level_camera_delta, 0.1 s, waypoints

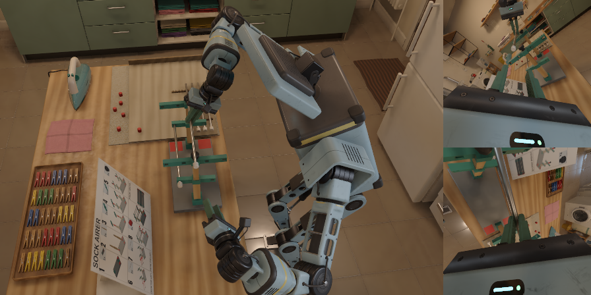R -92 1042 1029, -49 87 -7, -86 -50 -12, 9. L -12 1039 666, -31 14 94, 57 82 7, 38. Base. Camera 1384, 1 76 65, 100 -2 0

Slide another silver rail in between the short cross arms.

R533500405498500509491 L500500500502500501500 B500500500
